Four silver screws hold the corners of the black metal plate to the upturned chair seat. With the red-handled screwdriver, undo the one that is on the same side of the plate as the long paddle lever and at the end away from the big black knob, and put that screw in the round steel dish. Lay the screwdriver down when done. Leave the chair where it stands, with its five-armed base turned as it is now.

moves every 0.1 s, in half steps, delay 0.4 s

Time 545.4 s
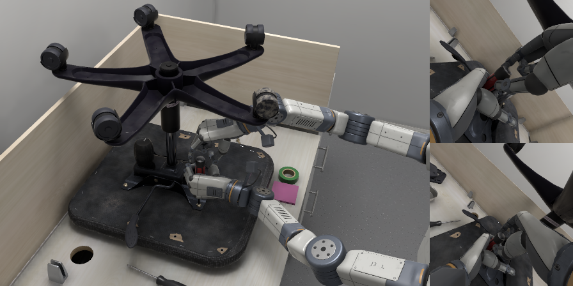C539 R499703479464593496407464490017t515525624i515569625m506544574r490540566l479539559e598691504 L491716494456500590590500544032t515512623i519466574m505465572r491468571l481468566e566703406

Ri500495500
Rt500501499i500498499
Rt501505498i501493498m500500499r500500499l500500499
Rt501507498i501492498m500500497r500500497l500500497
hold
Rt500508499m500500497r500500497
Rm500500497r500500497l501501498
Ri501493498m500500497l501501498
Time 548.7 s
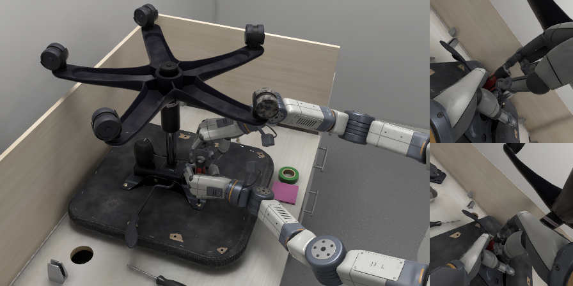C539 R499703479464593496407464490012t515528624i515565625m506545568r490541562l478540555e598691504 L491716494456500590590500544032t515512623i519466574m505465572r491468571l481468566e566703406

Rt496512498i504488497
Rt497513498i504487497
Ri503487496
Rt500512499i502488497
Rt497501500i504498499
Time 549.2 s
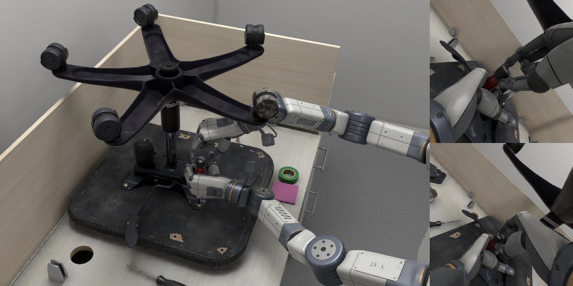C539 R499703479464593496407464490009t510530624i519564626m506545569r490541563l478540556e598691504 L491716494456500590590500544032t515512623i519466574m505465572r491468571l481468566e566703406

Rt495499500i504500500
Rt495497500i505503500
R499502498t498496500i502504500
Rt505493500i497507500
Rt511492500i489508500
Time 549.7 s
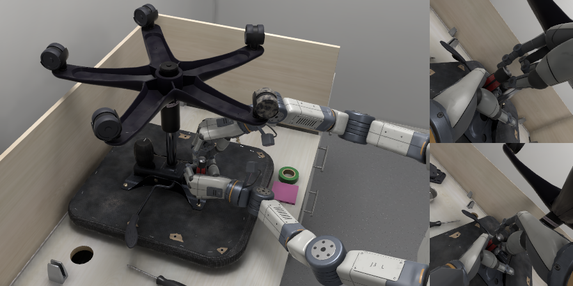C539 R499703480464593496407464490001t502535624i527558625m506545569r490541563l478540556e598691505 L491716494456500590590500544032t515512623i519466574m505465572r491468571l481468566e566703406

Rt515493500i486506500
Rt513497500i489502500
Rt508504499i494496499
Rt506511498i499490498
Rt504514498i501487498
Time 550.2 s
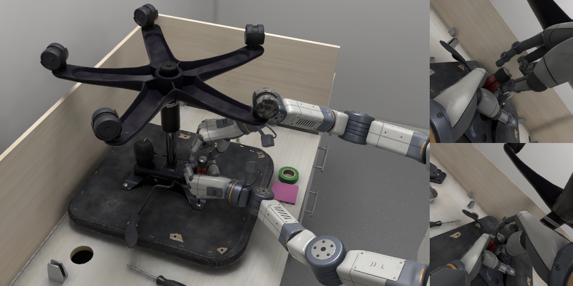C539 R499703479464593496407464490014t505527624i524567625m506545569r490541563l478540556e598691504 L491716494456500590590500544032t515512623i519466574m505465572r491468571l481468566e566703406

R500498498500500500500t501513498
Ri502494499
R499498498t499509498
Rt499508498i503495498
Rt498508499i504495498
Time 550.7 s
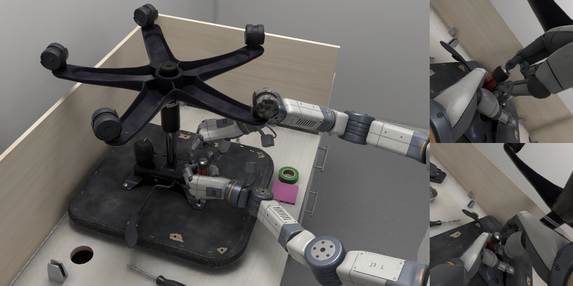C539 R499704480465593496407464490009t513528623i516560624m506545569r490541563l478540556e598691504 L491716494456500590590500544032t515512623i519466574m505465572r491468571l481468566e566703406

Rt498508500i504494499
Rt498507500i504494499
Rt499506500i503494499
hold
Rt495494501i505504501
